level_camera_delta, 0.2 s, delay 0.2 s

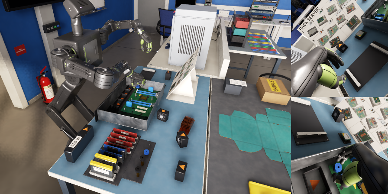R -36 705 1195, 4 100 9, 93 -7 37, 34, tips 15 22 124, 23 71 126, 6 72 125, -10 40 66, -21 39 60. L 17 553 1509, 0 100 -1, -84 0 54, 23, tips 15 -28 124, 24 -66 126, 6 -66 125, -10 -40 66, -21 -40 59. Base. Camera 745, 2 56 83, 100 -3 0

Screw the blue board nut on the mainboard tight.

R500500500500500500490t500505500i500494500m500495500r500500500l500500500 L500500500500500500501t500501500i500499500m500500500r500500500l500500500 B500500500
